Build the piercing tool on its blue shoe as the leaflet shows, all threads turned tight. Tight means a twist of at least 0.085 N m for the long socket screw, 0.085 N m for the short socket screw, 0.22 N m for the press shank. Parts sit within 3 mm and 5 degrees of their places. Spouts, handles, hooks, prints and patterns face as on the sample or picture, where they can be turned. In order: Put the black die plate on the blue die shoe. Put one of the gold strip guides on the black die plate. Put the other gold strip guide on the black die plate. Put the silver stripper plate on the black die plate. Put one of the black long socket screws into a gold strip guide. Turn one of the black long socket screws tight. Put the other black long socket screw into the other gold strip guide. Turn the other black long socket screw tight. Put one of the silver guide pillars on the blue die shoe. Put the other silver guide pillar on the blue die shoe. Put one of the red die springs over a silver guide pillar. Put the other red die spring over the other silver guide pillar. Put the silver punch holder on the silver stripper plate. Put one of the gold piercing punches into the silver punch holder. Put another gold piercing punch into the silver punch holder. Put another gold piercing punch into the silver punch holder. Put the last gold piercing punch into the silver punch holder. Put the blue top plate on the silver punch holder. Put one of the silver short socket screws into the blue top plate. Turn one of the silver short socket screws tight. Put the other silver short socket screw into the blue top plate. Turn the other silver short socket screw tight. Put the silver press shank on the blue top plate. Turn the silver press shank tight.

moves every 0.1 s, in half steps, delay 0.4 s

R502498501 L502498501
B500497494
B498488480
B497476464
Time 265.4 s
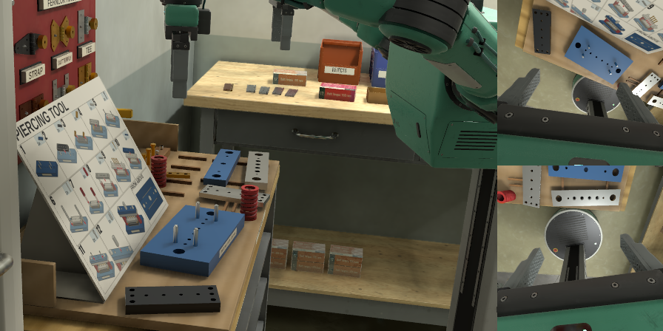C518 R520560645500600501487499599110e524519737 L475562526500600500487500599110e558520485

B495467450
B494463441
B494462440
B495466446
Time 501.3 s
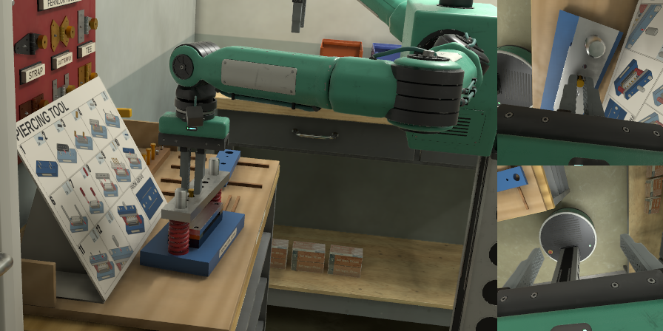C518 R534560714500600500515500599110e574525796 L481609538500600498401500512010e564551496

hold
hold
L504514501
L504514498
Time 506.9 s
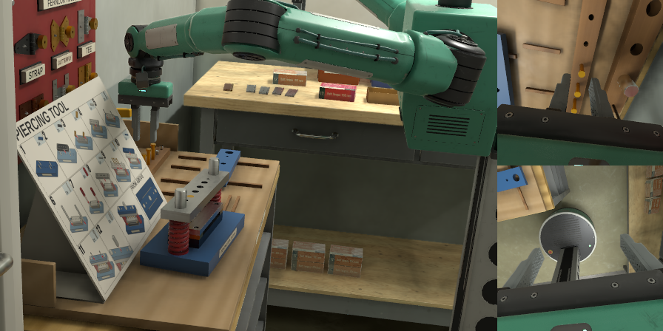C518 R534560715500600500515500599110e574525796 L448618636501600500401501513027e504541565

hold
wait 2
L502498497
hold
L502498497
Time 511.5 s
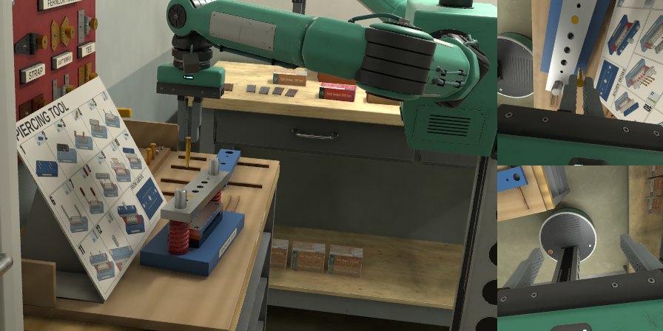C518 R534560714500600500515500599110e574525796 L480591552500600500401500513010e557543500

L503514499
hold
hold
hold
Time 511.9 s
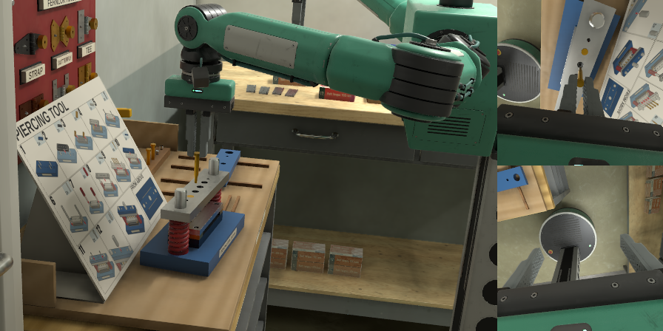C518 R534560714500600500515500599110e574525796 L483596544500600500401500513010e563547497

hold
hold
L502496504
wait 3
L501500503
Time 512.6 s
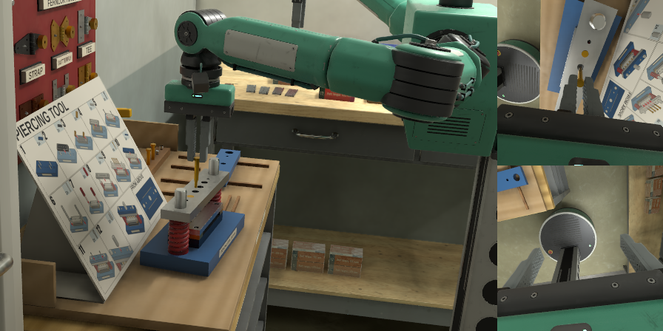C518 R534560714500600500515500599110e574525796 L483596544500600500401500513010e563547497

L501504503499500497500
L501506503
L502508501498500499500
L502508501
L502508501
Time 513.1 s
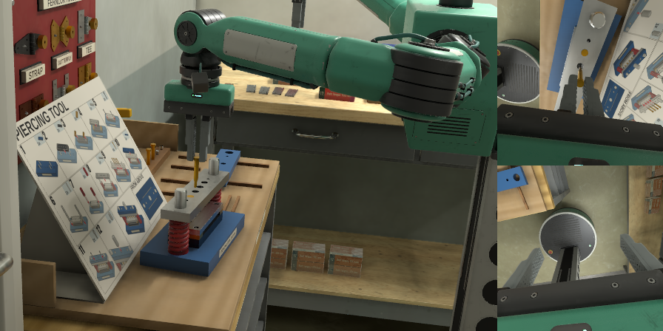C518 R534560714500600500515500599110e574525796 L483597545501600500401501513010e562546497

L502508501
L502510501
L503510502
L503510502
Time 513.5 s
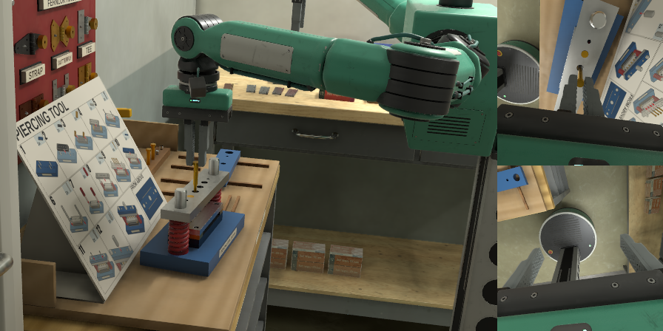C518 R534560714500600500515500599110e574525796 L482599545502600499401502513010e562547498

L502512501
L502514501
L502516501
L502516501
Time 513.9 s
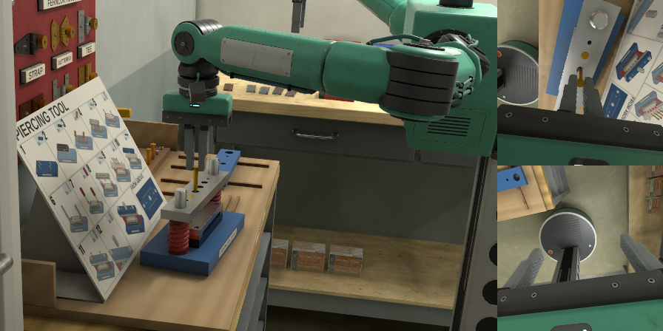C518 R534560714500600500515500599110e574525796 L483601545502600499401502512010e562547498

L503516499
L503516499
L504516501
L504516501
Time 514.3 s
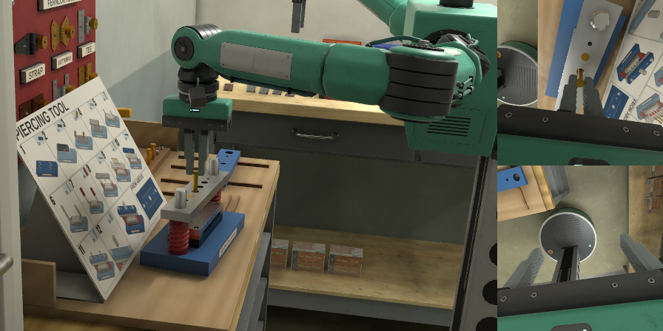C518 R534560714500600500515500599110e574525796 L483603545502600499401502512010e562548498

L503516499
L503514499
L503514502
L504516501
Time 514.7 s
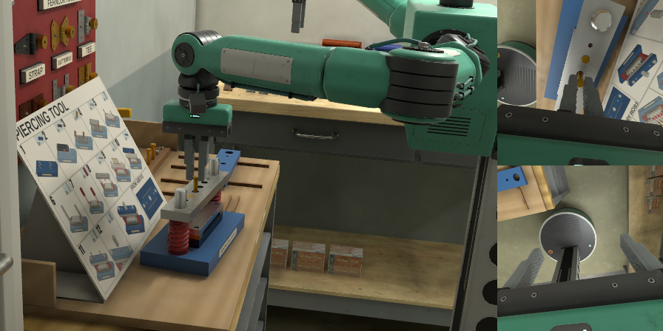C518 R534560715500600500515500599110e574525796 L483606544502600499401502513010e562548497

L504516501
L503516499
L503516499
L503514502
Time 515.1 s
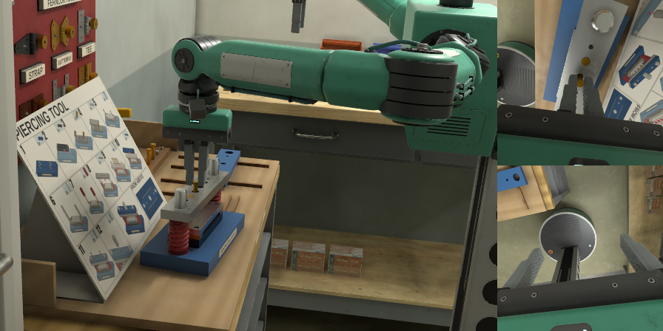C518 R534560714500600500515500599110e574525796 L483608544502600499401502513010e562549497

L503512502
hold
hold
L504504501501500498510
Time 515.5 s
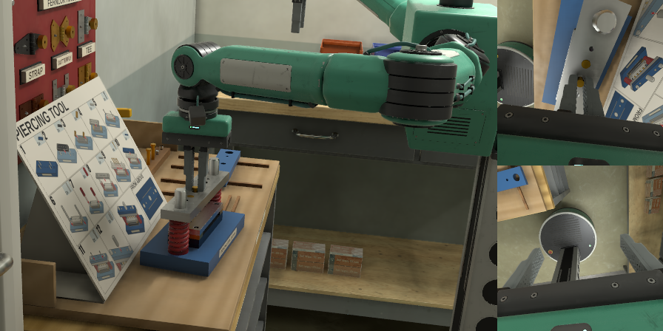C518 R534560715500600500515500599110e574525796 L483610544502600499401502512010e562549497

L504500501501500498508
L502496501
L500492500501500503500
L502486501
L503486502501500503500
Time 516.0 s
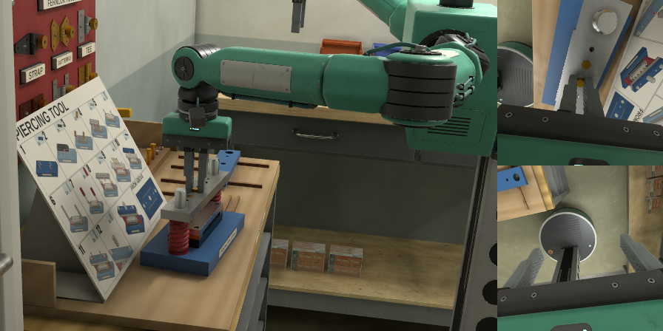C518 R534560714500600500515500599110e574525796 L483610544502600499401502512019e562549497

L503490502
L502494501502500501482
L502498501
L502502501
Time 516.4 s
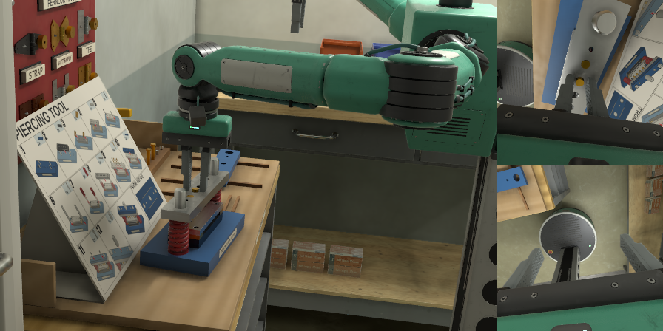C518 R534560714500600500515500599110e574525796 L483609544501600500401501513018e563549497

L502504501
L502506501
L503508499
L504512501
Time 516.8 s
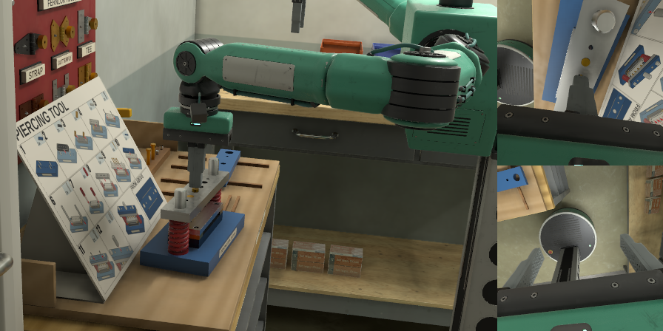C518 R534560714500600500515500599110e574525796 L483609544500600501401500513000e563550497

L504518501
L504518501
hold
L504512501
